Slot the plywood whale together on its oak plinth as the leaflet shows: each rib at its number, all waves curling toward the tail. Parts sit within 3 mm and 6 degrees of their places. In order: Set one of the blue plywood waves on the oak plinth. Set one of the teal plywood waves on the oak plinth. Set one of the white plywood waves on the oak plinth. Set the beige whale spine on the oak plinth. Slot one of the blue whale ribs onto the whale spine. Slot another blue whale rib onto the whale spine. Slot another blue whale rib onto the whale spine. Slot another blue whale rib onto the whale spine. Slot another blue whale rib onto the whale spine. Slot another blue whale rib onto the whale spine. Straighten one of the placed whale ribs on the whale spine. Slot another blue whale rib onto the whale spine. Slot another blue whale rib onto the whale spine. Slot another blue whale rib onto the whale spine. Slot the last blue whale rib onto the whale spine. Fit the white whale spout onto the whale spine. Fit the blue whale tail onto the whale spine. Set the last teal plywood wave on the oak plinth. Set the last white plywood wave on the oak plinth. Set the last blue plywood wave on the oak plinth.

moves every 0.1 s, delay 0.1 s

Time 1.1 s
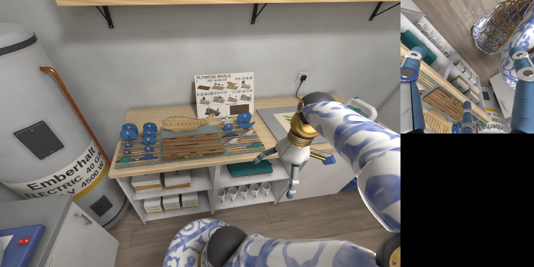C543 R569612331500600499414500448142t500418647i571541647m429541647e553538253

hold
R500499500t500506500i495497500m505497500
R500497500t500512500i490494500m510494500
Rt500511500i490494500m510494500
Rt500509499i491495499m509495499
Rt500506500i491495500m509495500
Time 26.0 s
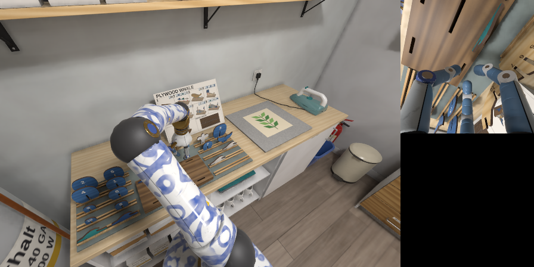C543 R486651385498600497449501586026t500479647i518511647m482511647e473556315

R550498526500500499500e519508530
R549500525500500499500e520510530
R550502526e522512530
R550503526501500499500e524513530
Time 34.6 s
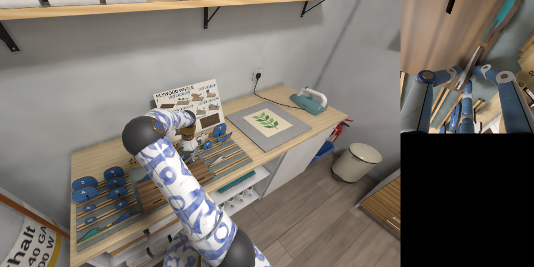C543 R487664386499600498452501588021t500481646i516510646m484509646e471561319

hold
R500491500
R498481500t500498500i502501500m498501500
R488473501
R477470502m498501500
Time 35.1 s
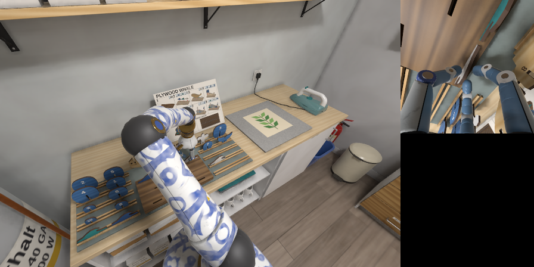C543 R485657386498600498452501588024t500480646i517510646m483510646e471558316

R464470502500499499500
R456471503e488502487
R450473503500499499500e487506490
R450477503500498499500e488508494
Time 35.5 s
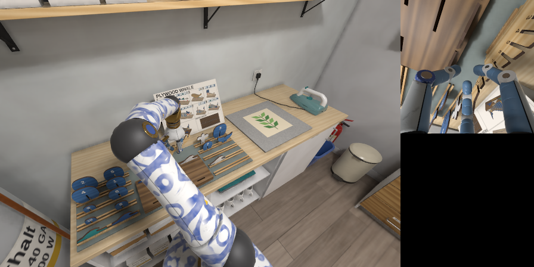C543 R467645387500600498451502587026t500479646i518510646m482510647e468558310

R450482504e489510498
R453489504e489513501
R465499502500499501500
R480506501
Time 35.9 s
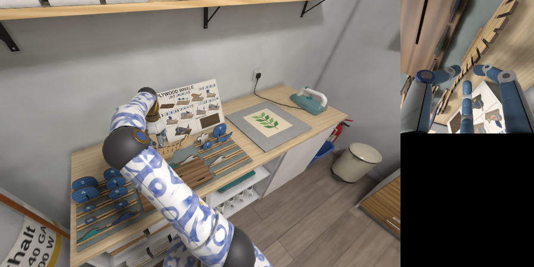C543 R448640388501600499450502586026t500479646i518510646m482510647e463563310

R492506501
hold
hold
hold
hold
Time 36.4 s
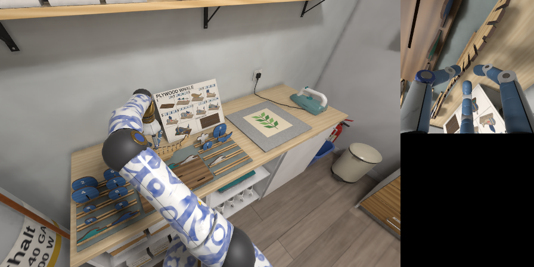C543 R446641388500600499449501586026t500479646i518510646m482510647e462564311

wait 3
R500506501
R500513501t500502500i498499500m502499500
R500521500t500504500i497498500m504498500
R500526499501500500500t500504500i497498500
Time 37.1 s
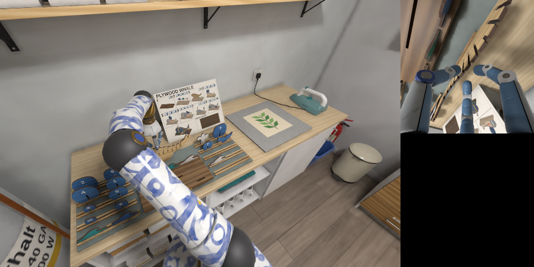C543 R446645389500600499449501586024t500480646i517510646m483510647e461566312

R500528500t500504500i496498500m504497500
R500527500t500504500i496498500m504497500
R500522500t500504500i496498500m504497500
R500516500t500504500i496498500m505498500e495508501
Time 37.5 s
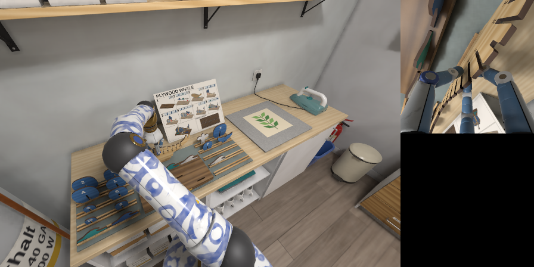C543 R446657389501600499449501586013t500486646i513508646m487507647e459570313

R500508500t500502500i496498500m505498500
R500503500t500499500i496497500m505497500
Ri501500500m505496499
Rt500502499i500499499m502498499
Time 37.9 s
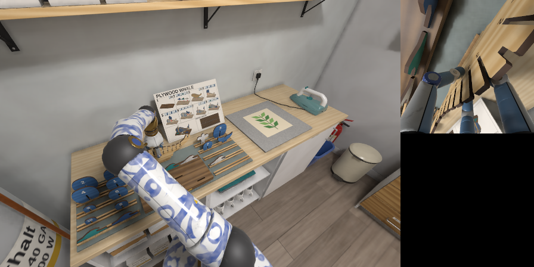C543 R446660389500600499449501586007t500486647i509506647m492506647e458571313

Rt500515493i485491490m515490489
Rt500526485i471483477m528483475
Rt500532477i466479466m534479463
hold
